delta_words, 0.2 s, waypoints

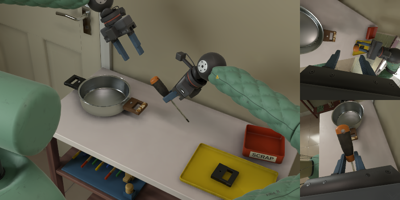R 99 815 1045, -55 79 29, 48 1 88, 25. L -28 703 1125, 53 80 -29, 71 -60 -38, 60. Base. Camera 972, 3 62 78, 100 -4 0

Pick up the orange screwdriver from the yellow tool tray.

R left 39 up 11 away 30 tipaway 4 tipleft 6 close 25 L left 1 B500500500
